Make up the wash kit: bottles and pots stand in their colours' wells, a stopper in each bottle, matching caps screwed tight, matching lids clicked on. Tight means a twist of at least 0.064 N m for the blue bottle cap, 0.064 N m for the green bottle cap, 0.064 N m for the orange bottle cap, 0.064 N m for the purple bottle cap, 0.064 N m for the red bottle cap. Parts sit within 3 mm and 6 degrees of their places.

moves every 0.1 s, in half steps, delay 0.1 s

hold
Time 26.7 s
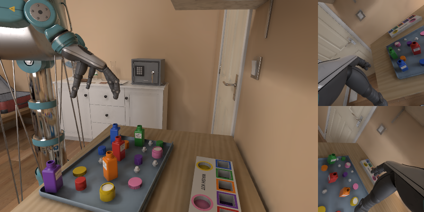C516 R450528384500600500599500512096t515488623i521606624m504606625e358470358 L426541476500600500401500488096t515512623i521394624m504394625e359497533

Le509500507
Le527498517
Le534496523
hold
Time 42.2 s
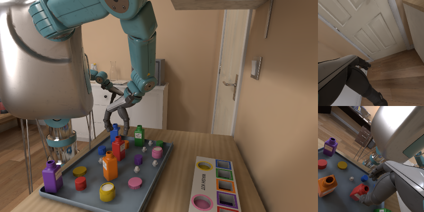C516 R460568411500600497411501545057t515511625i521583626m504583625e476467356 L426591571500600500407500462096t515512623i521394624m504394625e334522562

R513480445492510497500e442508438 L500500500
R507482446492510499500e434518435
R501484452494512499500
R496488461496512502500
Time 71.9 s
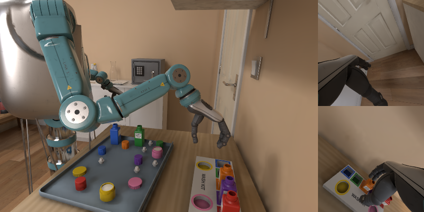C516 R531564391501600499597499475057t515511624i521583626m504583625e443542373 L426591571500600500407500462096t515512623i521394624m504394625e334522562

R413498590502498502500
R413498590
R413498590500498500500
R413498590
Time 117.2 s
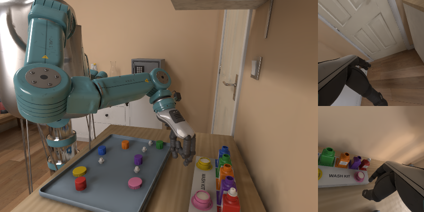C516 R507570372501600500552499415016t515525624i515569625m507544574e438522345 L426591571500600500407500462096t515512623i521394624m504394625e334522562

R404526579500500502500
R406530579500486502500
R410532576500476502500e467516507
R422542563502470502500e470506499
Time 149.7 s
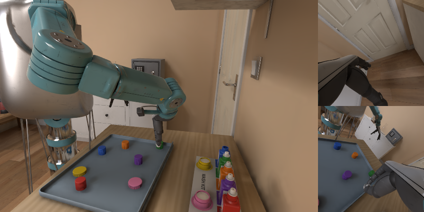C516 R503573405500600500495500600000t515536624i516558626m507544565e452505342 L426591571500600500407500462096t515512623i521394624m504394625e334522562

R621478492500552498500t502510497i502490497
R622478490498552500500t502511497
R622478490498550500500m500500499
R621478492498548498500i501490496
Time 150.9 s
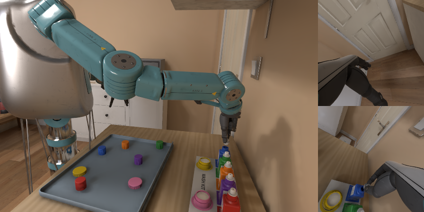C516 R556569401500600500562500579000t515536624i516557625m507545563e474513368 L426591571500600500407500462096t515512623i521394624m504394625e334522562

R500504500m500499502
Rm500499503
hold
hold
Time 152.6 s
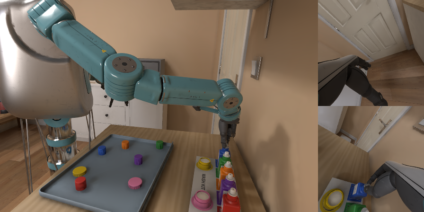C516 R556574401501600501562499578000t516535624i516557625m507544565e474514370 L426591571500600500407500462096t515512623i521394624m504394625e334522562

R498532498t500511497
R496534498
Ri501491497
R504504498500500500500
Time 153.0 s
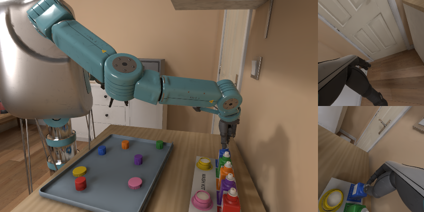C516 R556574401502600501562498578001t516534625i517556625m506545563e474515371 L426591571500600500407500462096t515512623i521394624m504394625e334522562

hold
hold
hold
hold
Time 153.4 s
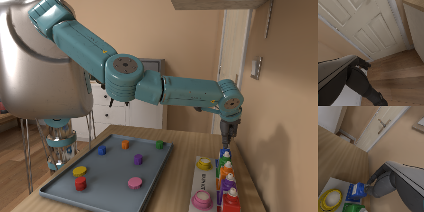C516 R557574401502600501562498578001t515535624i516556625m506545563e474514370 L426591571500600500407500462096t515512623i521394624m504394625e334522562

hold
hold
Re499512512
Re496522522
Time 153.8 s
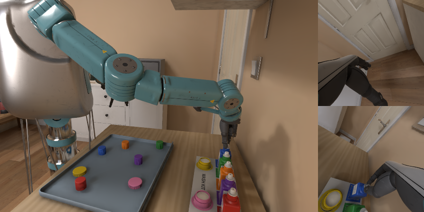C516 R557574401502600501562498578001t515535624i516556625m506545563e474515371 L426591571500600500407500462096t515512623i521394624m504394625e334522562

R500506502e496524524
Re498522524
Re498520526
Re498520526
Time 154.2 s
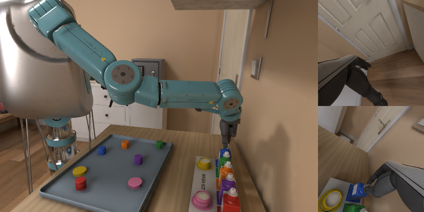C516 R557574401502600501562498578001t515535624i516556625m506545563e473520376 L426591571500600500407500462096t515512623i521394624m504394625e334522562

hold
hold
hold
Rt501509497i501492497
R500504500t500504499i500497499
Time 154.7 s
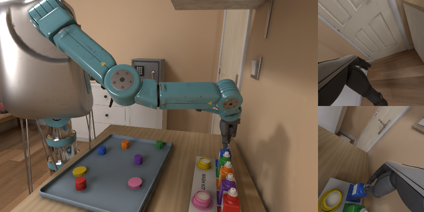C516 R557574401502600501562498578002t515534624i516557625m506545563e473521378 L426591571500600500407500462096t515512623i521394624m504394625e334522562

R500502500t500499500i500501500
Rt500499500i500501500
R500500500t500498500i500502500
R498494498500498500500t500498500i500502500
R498474496500490500500t500496500i499505500m500500501
R495454491500478500500t500491500i499510500m500501503
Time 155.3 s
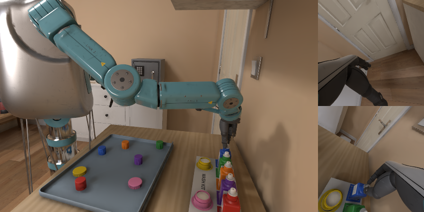C516 R556572401501600501560498580006t515532625i516560625m506545563e473520377 L426591571500600500407500462096t515512623i521394624m504394625e334522562

R473452483500458500500t500486500i499515500m500499506
R448466477500442500500t500486500i500515500m500497506
R433484469498434500500m500498506
R423500468498432500500i500505500m500500505
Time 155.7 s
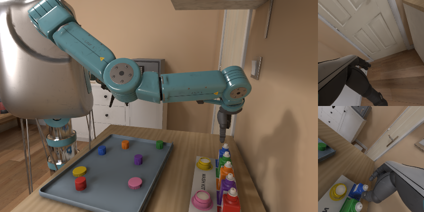C516 R547564396502600501526499597028t515517625i515576625m506543570e473517372 L426591571500600500407500462096t515512623i521394624m504394625e334522562

R417508468500430500500
R409514467500432502500
R397516464500434502500m500500501
R385518463500436502500
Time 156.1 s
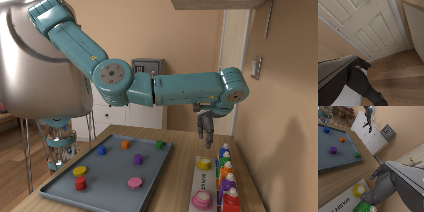C516 R529566389502600501477499597031t515515625i515578625m506544574e467518364 L426591571500600500407500462096t515512623i521394624m504394625e334522562

R375518464500448500500e422508428
R371520468498460502500e409498419
R368518471500476502500e399492422
R372518478e390494433
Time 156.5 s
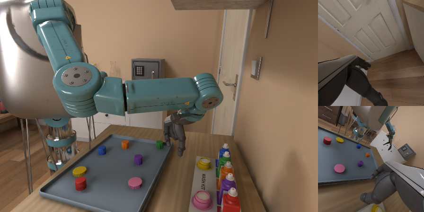C516 R502570382502600501449500586031t515515625i515578625m506544574e449519348 L426591571500600500407500462096t515512623i521394624m504394625e334522562

R375516480502504502500e380496448
R377516484500514502500
R375516486500526502500
R369516487502536502500
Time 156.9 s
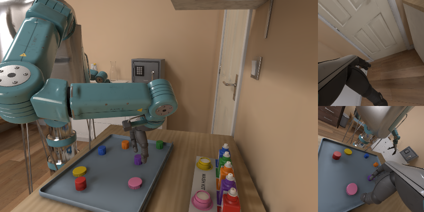C516 R476573378502600501458500591031t515515625i515578625m506544574e421519340 L426591571500600500407500462096t515512623i521394624m504394625e334522562

R367518487502544502500e324516531
R369522487500550502500e320508557
R380532491500552502500
R398542494500550502500
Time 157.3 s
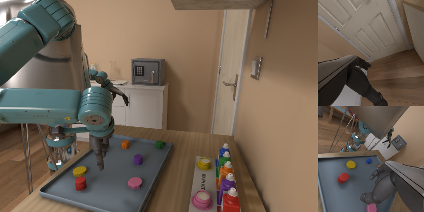C516 R449578376502600501492499600031t515515625i515578625m506544574e384520350 L426591571500600500407500462096t515512623i521394624m504394625e334521562

R430548499500540502500
R464546503500528502500
R488536503500514502500
R498522502500506500500
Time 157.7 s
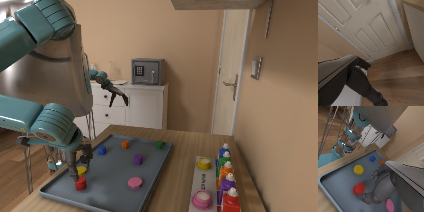C516 R439587375501600501514499599031t515515625i515578625m506544574e372519360 L426591571500600500407500462096t515512623i521394624m504394625e334522562

hold
R500502500
hold
hold
R496514500500500502500t500502500i500499500
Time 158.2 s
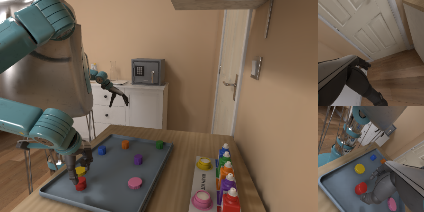C516 R439588376501600501515499599031t515515625i515578625m506544574e372520360 L426591571500600500407500462096t515512623i521394624m504394625e334522562

R492528497t500506500i500495500
R492530497500500502500
R496522500t500505500i500495500
R500512500t500504500i500495500
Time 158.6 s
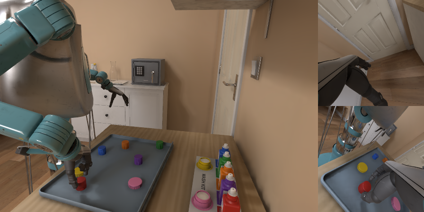C516 R437593375500600501515499599024t515520625i515574625m506544574e373521361 L426591571500600500407500462096t515512623i521394624m504394625e334522562

Rt500504500i500495500
Rt500505500i500495500
Rt500505500i500495500
Rt500505500i500495500
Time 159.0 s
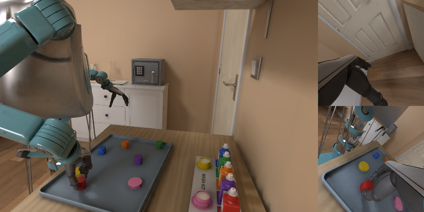C516 R438594375500600501515499599017t515525625i515569626m506544574e373522361 L426591571500600500407500462096t515512623i521394624m504394625e334522562

R500496500t500504499i500496499
R504478496500504500500t501511497i501489497m500500498
R515460489500510500500t502517495i503483495m500500497
R544448478500520500500t502518494i503482494m500500497
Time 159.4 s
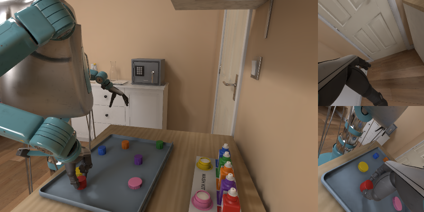C516 R438591375500600501517499599014t515526624i515567625m506544573e372520360 L426591571500600500407500462096t515512623i521394624m504394625e334522562

R573446469500530500500t502519495i503481494m500500497
R600454459500538500500m500500497e553524475
R615462455500540500500m500500497e571532473
R623468452500540500500m500500497
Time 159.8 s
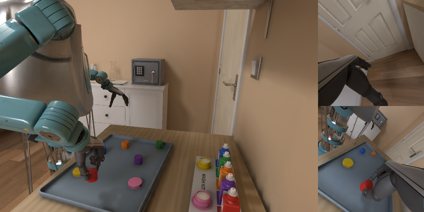C516 R455581368500600501539500592013t515527624i516566625m506544569e383524355 L426591571500600500407500462096t515512623i521394624m504394625e334522562

R623472452500540500500 L500500500
R625474456500540500500m500500497
R625474458498538498500
R624472460498534498500m500500497
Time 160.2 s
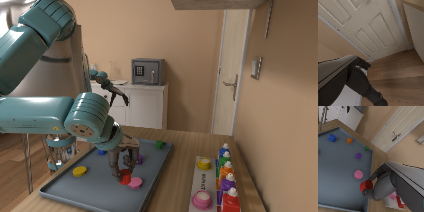C516 R482575358499600501564500577013t515527624i516566625m507544566e402528349 L426591571500600500407500462096t515512623i521394624m504394625e334522562

R626470462500530500500
R628468464500526500500
R628468468498524498500m500501499
R627468474498518498500
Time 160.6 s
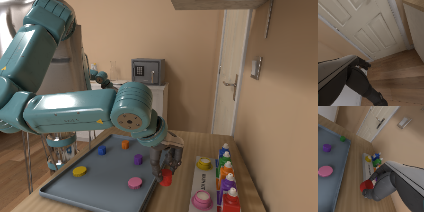C516 R509568350499600502579499562013t515527624i516566625m507544563e425524345 L426591571500600500407500462096t515512623i521394624m504394625e334522562

R625466478498510500500
R616470481
R600480483
R567502490498498498500
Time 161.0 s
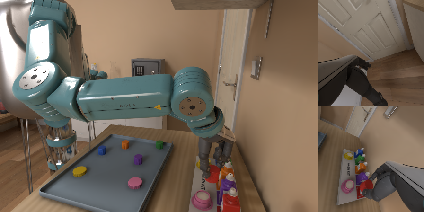C516 R534561346499600501583500556014t515527624i516566625m507545563e450515346 L426591571500600500407500462096t515512623i521394624m504394625e334522562

R536522497
R514528503
R504516502
R500508500
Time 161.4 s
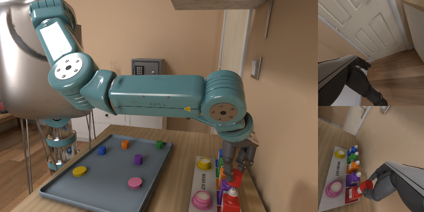C516 R541564345500600501582500557014t515527624i516566625m507545563e456514350 L426591571500600500407500462096t515512623i521394624m504394625e334522562

hold
hold
hold
R498504500
R498508498
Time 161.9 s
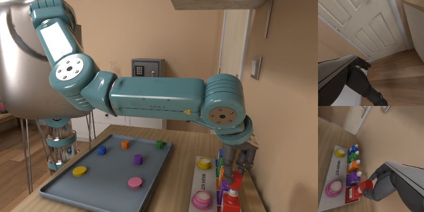C516 R541565345500600500582500557014t515527624i516566625m507545563e456515350 L426591571500600500407500462096t515512623i521394624m504394625e334522562

R498510498
R500510500
R500512500
R500512500
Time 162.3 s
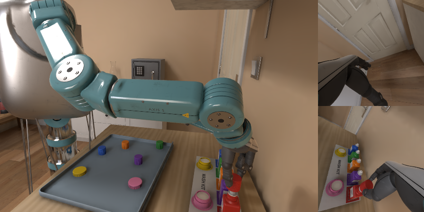C516 R541567345500600500582500557014t515527624i516566625m507545563e456515350 L426591571500600500407500462096t515512623i521394624m504394625e334522562

R500510500
R500510500
R500510500
R500512500
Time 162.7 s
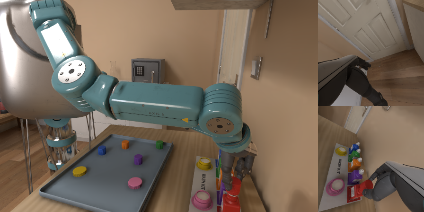C516 R541570345500600500582500557014t515527624i516566625m507545563e456516351 L426591571500600500407500462096t515512623i521394624m504394625e334522562

R500512500t503519494
R500510500
R500510500
R500512500
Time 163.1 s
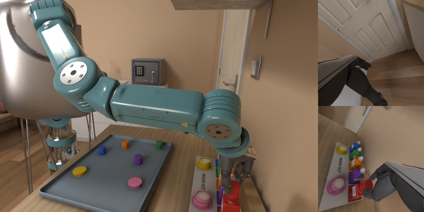C516 R541572345500600500582500557014t516527624i516566625m507545563e457516352 L426591571500600500407500462096t515512623i521394624m504394625e334522562

R500510500
hold
R500500500
hold
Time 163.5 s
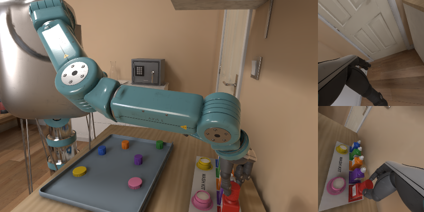C516 R541573345500600500582500557014t516527624i516566625m507545563e457516352 L426591571500600500407500462096t515512623i521394624m504394625e334522562

hold
hold
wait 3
Re506514517
Re511524529
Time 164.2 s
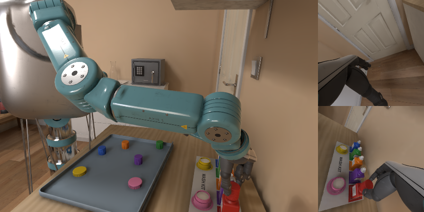C516 R541573344500600500582500557014t516527624i516566625m507545563e457518353 L426591571500600500407500462096t515512623i521394624m504394625e334522562

Re513524531
Re515518530
Re517516532
Re517512530
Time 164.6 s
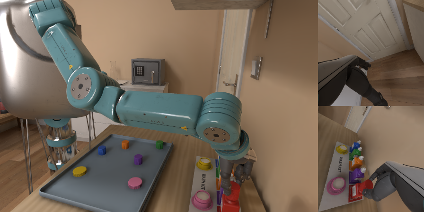C516 R541573345500600501582499557014t516527624i516566625m507545563e460522360 L426591571500600500407500462096t515512623i521394624m504394625e334522562

hold
hold
hold
R500500500500518500500
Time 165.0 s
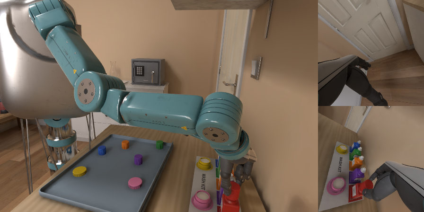C516 R541573345500600501582500557014t516527624i516566625m507545563e462523362 L426591571500600500407500462096t515512623i521394624m504394625e334522562

R500502500500542500500e470542519
R498502500500568500500
R498502500500588502500
R498502500500596500500e472556562
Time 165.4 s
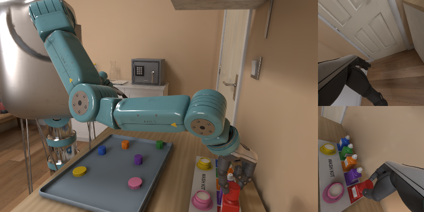C516 R541573344500600501599500515014t516527624i516566625m507545563e454533368 L426591571500600500407500462096t515512623i521394624m504394625e334522562

R500502502500598500500
R500502502500600500500
R500502502500600502500
R500502502500598502500
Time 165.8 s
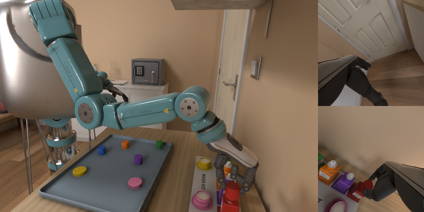C516 R540573344500600501584500446014t516527624i516566625m507545563e454540383 L426591571500600500407500462096t515512623i521394624m504394625e334522562

R500502502498598502500
R500502504498600502500
R502502504500600502500
R502502502500598502500
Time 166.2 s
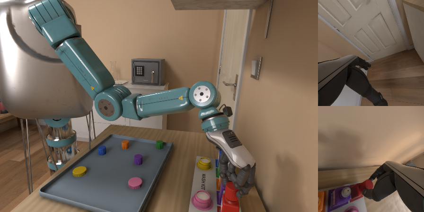C516 R540573345501600501528501404014t516527624i516566625m507545563e466534395 L426591571500600500407500462096t515512623i521394624m504394625e334522562

R502502502500596502500
R502502502500586502500
R502500502500570502500
R500500502500540502500
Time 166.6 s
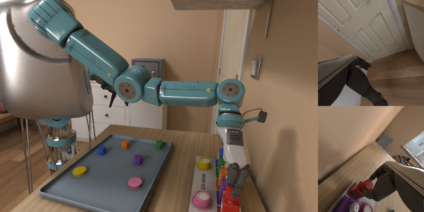C516 R541573345500600500467500406014t516527624i516566625m507545563e480518394 L426591571500600500407500462096t515512623i521394624m504394625e334522562

R500500502500514500500
hold
hold
R500502500502498500500t502514496i501486496
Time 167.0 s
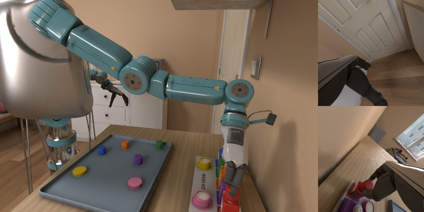C516 R541573345500600500461500408014t516527624i516566625m507545563e481515393 L426591571500600500407500462096t515512623i521394624m504394625e334522562

R500502500502494500500t501505499i500495499
R500500500500484500500t500499500i500501500
R500500500500470500500t500499500i501501500
R500502500500444500500t500498500i501502500
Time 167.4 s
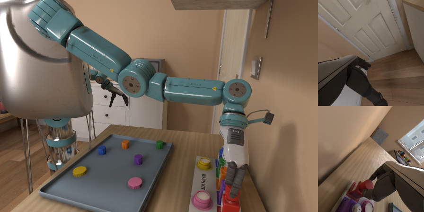C516 R541573345500600501472501404017t516525624i516569625m507545563e479520395 L426591571500600500407500462096t515512623i521394624m504394625e334522562

R502502498500420500500t500498500
R500502500500402498500t500495500i500505500m500500502
R500500498500394498500t499495500m500499506
R500498498500390500500i499503500e430550457
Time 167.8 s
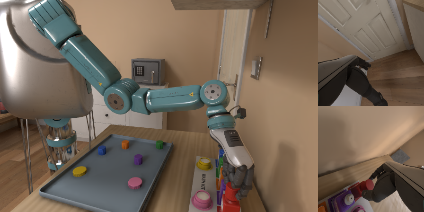C516 R541573345500600501538501407023t516521624i516573626m507544565e464535395 L426591571500600500407500462096t515512623i521394624m504394625e334522562

R500498498500388500500m500500506
R500500498500388498500m500500506
R500498498500388498500
R500498498500388498500
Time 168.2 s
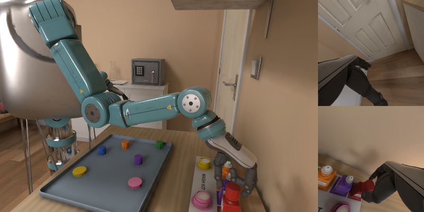C516 R541573345500600500593500464024t515519624i515574625m507544573e454539381 L426591571500600500407500462096t515512623i521394624m504394625e334522562

R500500498502388500500
R500500498502390500500m500500501
R502498498502392500500e552422441
R502498498502406500500
